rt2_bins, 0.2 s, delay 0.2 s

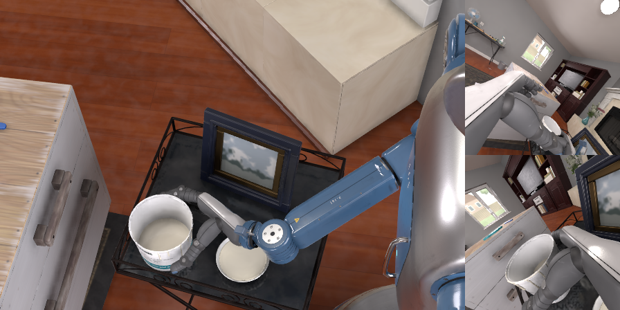R 646 -182 546, 85 37 -38, 40 -92 1, 136, tips 21 -24 170, 30 158 172, 6 158 173, -18 159 168, -40 155 140. L 492 134 765, 15 -97 -17, -96 -10 -26, 136, tips 21 15 175, 30 -148 177, 6 -149 178, -18 -150 173, -40 -147 146. Camera 315 590 2186, 11 -52 -85, -99 -16 -3

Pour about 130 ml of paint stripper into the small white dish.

0 114 122 136 128 128 128 0 126 125 127 128 131 126 128 131 126 128 132 125 128 131 125 128 128 128 128 128 128 0 128 128 128 128 128 128 128 128 128 128 128 128 128 128 128
